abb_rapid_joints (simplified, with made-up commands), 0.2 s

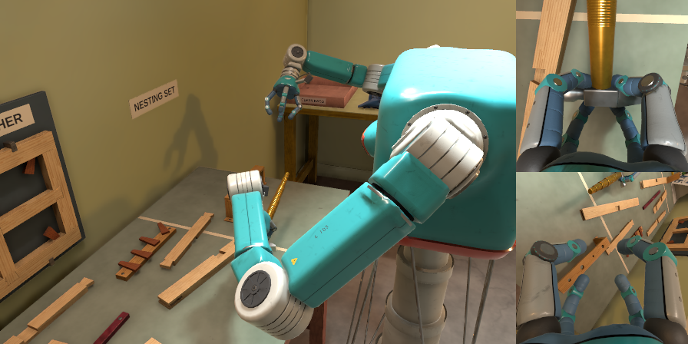R joints 36 61 -18 90 114 -88 9, 461 -305 1067, -1 75 -66, 96 20 21, 50, tips 0 -32 123, 31 0 123, 0 32 123, -32 0 123. L joints 37 34 -49 109 -123 82 -71, 390 98 868, 5 -35 -94, -71 -67 21, 28, tips 0 21 122, 21 0 121, 0 -21 121, -21 0 121. Torso joints 509. Base. Camera 70 853 1482, 34 -83 -45, -93 -36 -4
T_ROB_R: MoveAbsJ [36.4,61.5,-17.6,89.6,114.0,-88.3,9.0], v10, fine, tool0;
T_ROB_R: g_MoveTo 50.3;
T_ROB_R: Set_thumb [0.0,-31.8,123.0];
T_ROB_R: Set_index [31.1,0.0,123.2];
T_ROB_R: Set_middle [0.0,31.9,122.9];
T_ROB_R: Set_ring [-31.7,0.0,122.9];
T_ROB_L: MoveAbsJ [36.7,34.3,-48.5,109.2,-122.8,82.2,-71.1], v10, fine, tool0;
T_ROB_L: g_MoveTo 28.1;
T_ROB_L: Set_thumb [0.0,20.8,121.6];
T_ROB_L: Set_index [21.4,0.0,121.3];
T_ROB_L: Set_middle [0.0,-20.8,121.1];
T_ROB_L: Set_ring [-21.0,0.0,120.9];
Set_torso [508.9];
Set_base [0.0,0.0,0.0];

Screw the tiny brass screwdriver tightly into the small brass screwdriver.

T_ROB_R: MoveAbsJ [35.5,62.3,-15.5,84.9,114.5,-91.7,-2.5], v200, fine, tool0;
T_ROB_R: g_MoveTo 50.7;
T_ROB_R: Set_thumb [0.0,-31.2,123.0];
T_ROB_R: Set_index [30.8,0.0,123.1];
T_ROB_R: Set_middle [0.0,32.8,122.4];
T_ROB_R: Set_ring [-32.0,0.0,122.8];
T_ROB_L: MoveAbsJ [39.6,32.5,-53.0,110.9,-125.3,89.2,-66.2], v100, fine, tool0;
T_ROB_L: g_MoveTo 13.1;
T_ROB_L: Set_thumb [2.0,-7.3,102.6];
T_ROB_L: Set_index [-17.6,8.0,87.3];
T_ROB_L: Set_middle [10.0,8.3,102.2];
T_ROB_L: Set_ring [9.2,10.0,100.2];
